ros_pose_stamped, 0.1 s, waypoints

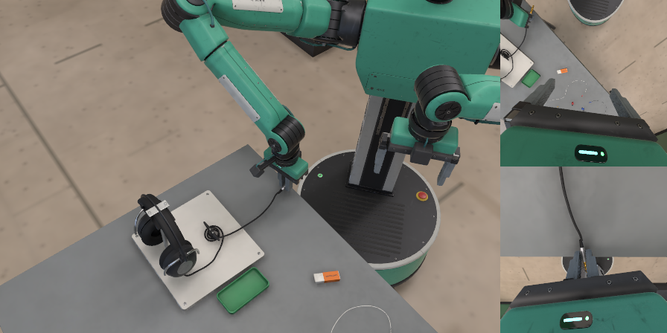R 425 -275 33, -6 5 -100, -46 -89 -1, 11. L 564 -15 343, 0 0 -100, 0 100 0, 110. Camera 1222 -159 1112, -60 -16 -78, -26 97 0
right_pose: {position: {x: 0.4247, y: -0.2749, z: 0.0335}, orientation: {x: -0.971, y: 0.238, z: 0.036, w: 0.015}}
right_gripper: {position: 0.0105}
left_pose: {position: {x: 0.5636, y: -0.0151, z: 0.3429}, orientation: {x: 0.001, y: -1.000, z: -0.001, w: 0.002}}
left_gripper: {position: 0.1100}

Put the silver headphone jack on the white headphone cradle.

right_pose: {position: {x: 0.3806, y: -0.3405, z: 0.0343}, orientation: {x: -0.995, y: 0.092, z: 0.035, w: 0.006}}
right_gripper: {position: 0.0004}
left_pose: {position: {x: 0.5628, y: -0.0149, z: 0.3430}, orientation: {x: 0.001, y: -1.000, z: -0.001, w: 0.001}}
